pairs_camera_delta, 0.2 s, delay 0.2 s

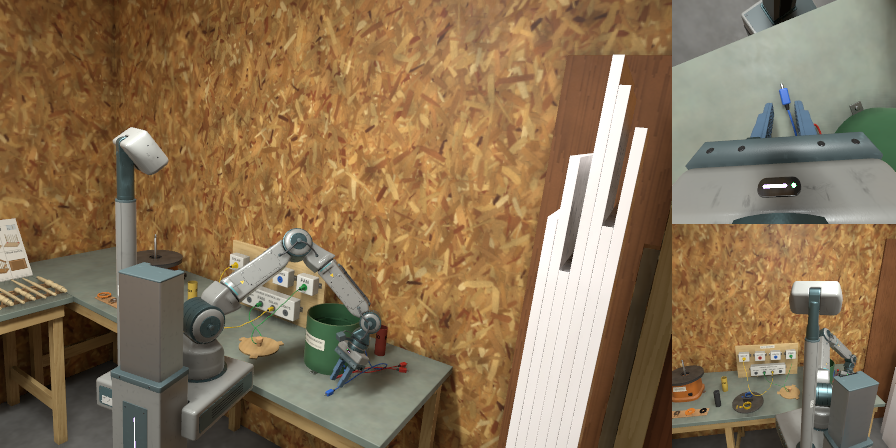R 5 515 1575, -49 87 3, -58 -36 73, 30. Base. Camera 892, 8 -97 -22

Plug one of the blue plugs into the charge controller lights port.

position x=-18 y=+28 z=+1 rotation rx=+0.0 ry=-0.5 rz=-0.1 grip=-3 | base forward=+0 left=+0 turn_left=+0.0
